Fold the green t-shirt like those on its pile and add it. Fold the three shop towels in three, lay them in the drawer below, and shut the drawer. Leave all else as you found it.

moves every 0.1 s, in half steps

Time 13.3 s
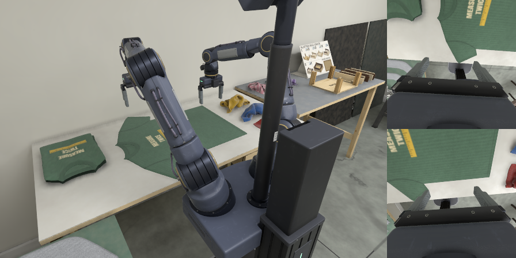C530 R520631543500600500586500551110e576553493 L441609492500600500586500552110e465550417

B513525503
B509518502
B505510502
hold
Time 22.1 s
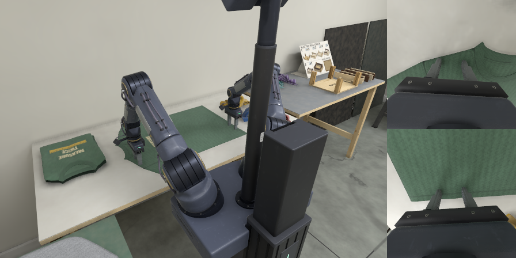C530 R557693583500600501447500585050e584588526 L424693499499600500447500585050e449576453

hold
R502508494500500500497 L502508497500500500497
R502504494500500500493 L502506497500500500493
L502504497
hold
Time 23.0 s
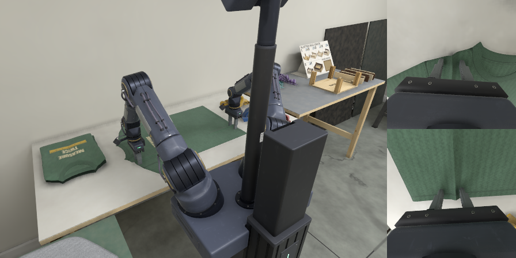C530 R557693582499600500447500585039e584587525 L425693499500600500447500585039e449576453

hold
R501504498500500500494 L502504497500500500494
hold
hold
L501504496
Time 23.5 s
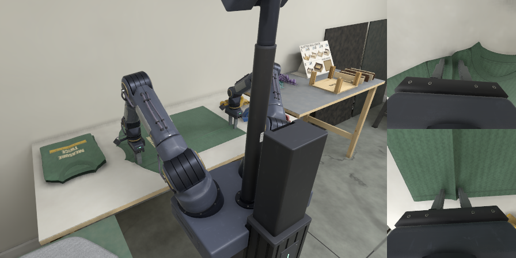C530 R557693582499600500447500585033e584588525 L425693499499600500447499585033e449576453

R500504497500500500495 L501504496498500499495
hold
hold
L501504496500500500500
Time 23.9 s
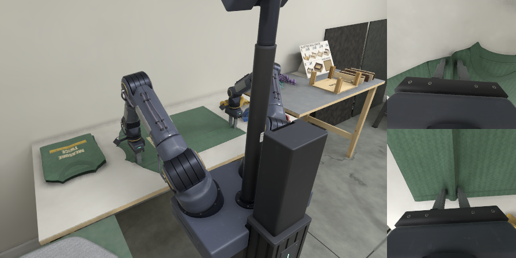C530 R557693582499600500447500585029e584587525 L425693499500600500447500585029e449576453

R500504497500500500494 L501504496500500500494
hold
hold
hold
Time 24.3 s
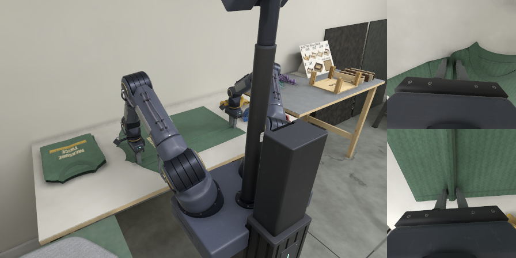C530 R557693582499600500447500585023e584587525 L425693499500600500447500585023e449576452

R500504497500500500495 L501504496500500500495
hold
hold
L500504497498500499500
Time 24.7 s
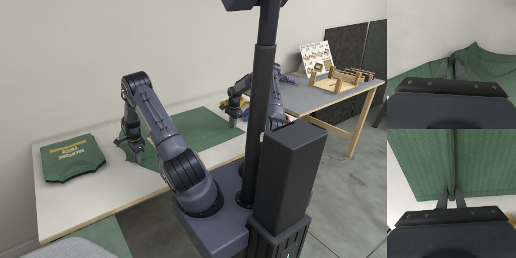C530 R557693582500600500447499585018e584587525 L425693499500600501447499585018e449576452

R501504496500498500494 L500504497498500499495
hold
hold
hold
R500504497498500499496 L501504496500500500495
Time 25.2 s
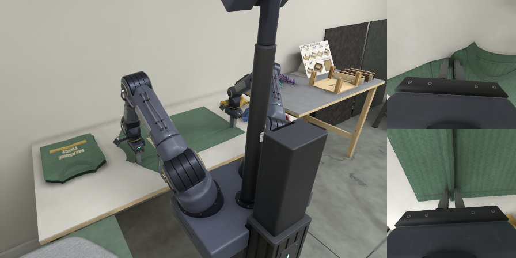C530 R557693582499600501446499584013e584587525 L425693499500600500447500585014e449576452

hold
hold
hold
R501504496500500500497 L501504496497500500497
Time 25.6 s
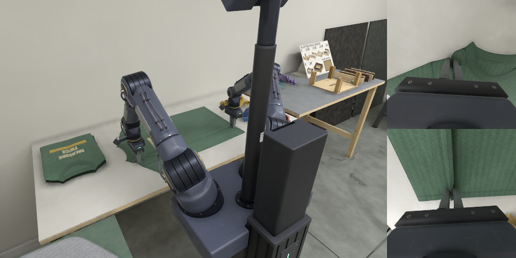C530 R557693582500600500446500584004e584588525 L425693499500600501447500585004e449576452

hold
R502504497500500500503 L501504496500500500503
hold
R501504496500500500495 L501504496500500500495
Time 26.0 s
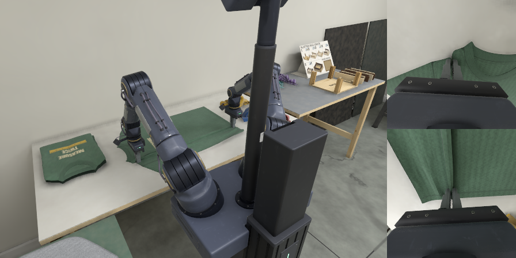C530 R557693582500600500446499584004e584587525 L425693499500600501447499585005e449576452

hold
hold
hold
hold
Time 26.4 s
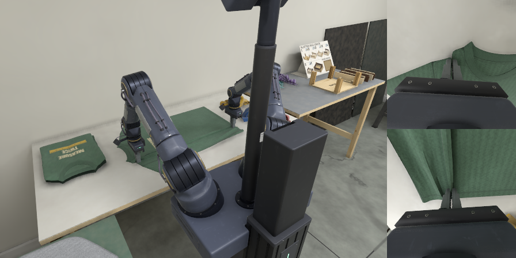C530 R557693582500600501446499584003e584587525 L425693499500600501447499585003e449576452

hold
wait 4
R501486496500500500500 L501488496500500500500
R504470495503500502500 L502470494502500501500
R504452495506500502500 L502452494505500504500e505468474
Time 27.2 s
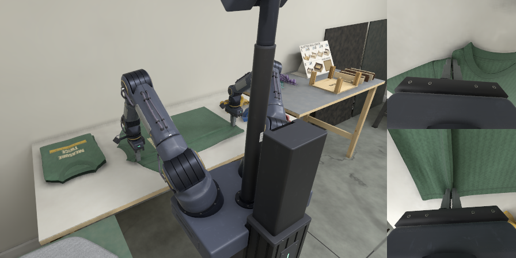C530 R557689582499600502446498584003e585585524 L425689498499600502447498584003e450574451

R502442494508500503500 L502442494506500505500
R499436494506500505500 L499438494506500505500
R502432497506500505500 L499432494508500503500
R504426495509500505500 L502428494509500505500
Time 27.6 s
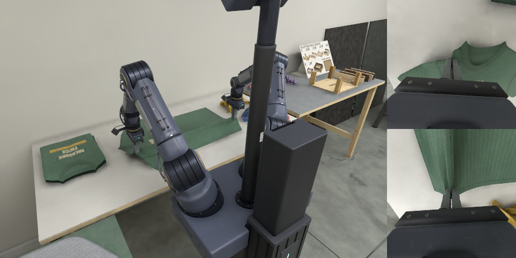C530 R558675581495600507447492584003e589576518 L425675498496600507447491584003e453564443

R503424492509500505500 L502424494508500506500
R502422494508500506500 L501422493508500506500
R502422497508500506500 L501422493509500505500
R504426495509500505500 L502428494509500505500
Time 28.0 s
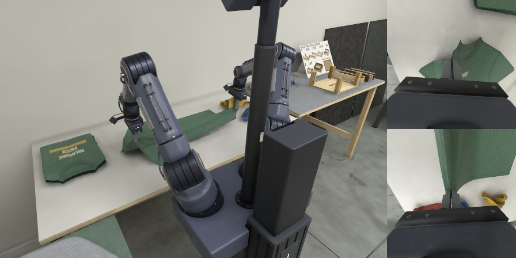C530 R558658581491599514447484583003e592567509 L426658497492599514447483583003e457555432

R504430495509500505500 L502432494506500505500
R502436494506500505500 L501436493506500505500
R502440497506500505500 L499440494506500505500
R502450497508500503500 L501450496505500504500
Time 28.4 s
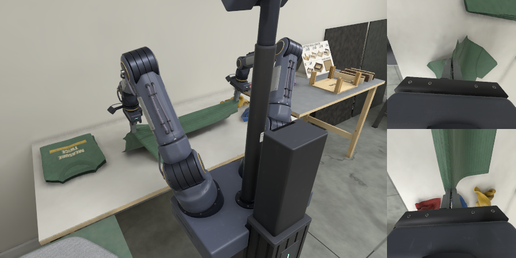C530 R559645580488597519448478582003e595561502 L426645496488598519448478582003e461550423

R502460497506500502500 L500460497505500504500
R501474496 L500476497
L500492497
hold
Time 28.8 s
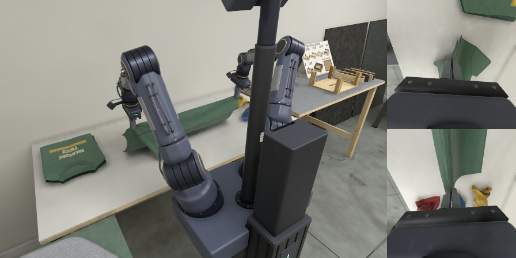C530 R559641580487597520448476582003e595559499 L426641496487597520448476582003e462549420

hold
hold
hold
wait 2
L500498497502500501500
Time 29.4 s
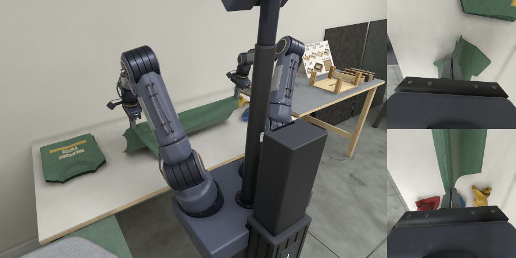C530 R559641580487597520448476582003e595559499 L426641496487597520448476582003e462549420

hold
hold
hold
hold
R502482494505500504500 L503484492504500501500
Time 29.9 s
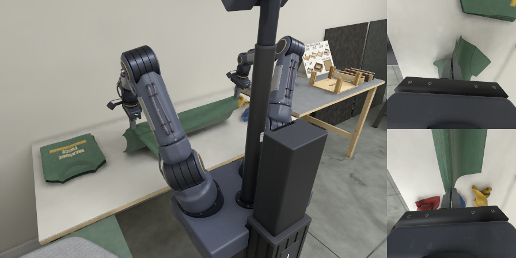C530 R559641580487597520448476582003e595559499 L426641496487597520448476582003e462548420

R507466488509500505500 L507468488508500503500
R511454483511500506500 L509454482511500506500
R511452483511500506500 L508452481511500509500
R510450480512500507500 L509448479511500509500
